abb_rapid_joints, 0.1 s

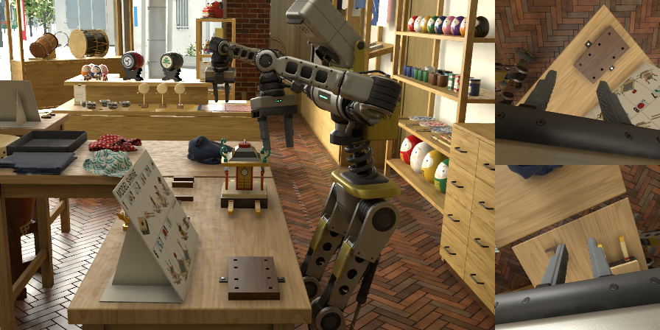R joints 128 70 -110 102 -84 115 -42, 377 -416 328, -9 -24 -97, -94 34 0, 30. L joints 130 70 -112 102 -84 114 -42, 377 418 327, -9 23 -97, 94 35 0, 60. Torso joints 434. Base. Camera 769 1826 640, -21 -95 -24, -98 21 2
T_ROB_R: MoveAbsJ [128.4,69.8,-109.9,101.8,-84.3,115.1,-41.7], vmax, fine, tool0;
T_ROB_R: g_MoveTo 30.0;
T_ROB_L: MoveAbsJ [130.3,70.0,-112.2,101.7,-83.6,114.1,-42.1], vmax, fine, tool0;
T_ROB_L: g_MoveTo 59.8;
Set_torso [434.1];
Set_base [0.0,0.0,0.0];

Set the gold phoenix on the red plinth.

T_ROB_R: MoveAbsJ [128.5,69.9,-109.8,102.0,-84.2,115.2,-41.6], vmax, fine, tool0;
T_ROB_L: MoveAbsJ [130.3,70.1,-112.2,101.9,-83.6,114.1,-41.9], vmax, fine, tool0;
Set_base [-1.0,0.0,0.2];
